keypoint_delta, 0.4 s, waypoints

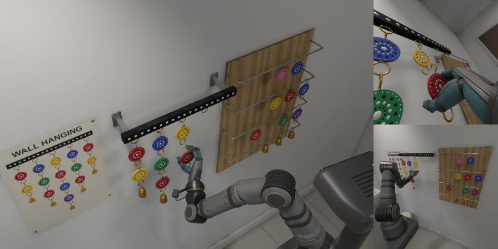R -3 1000 897, -55 1 83, 64 -63 43, 37, tips 12 13 105, 18 64 105, 3 62 105. Base. Camera 2167, 0 69 72, 100 -1 0

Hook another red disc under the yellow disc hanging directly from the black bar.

R484503525509492507490511495t500505500i500497500m500500500 B500500500
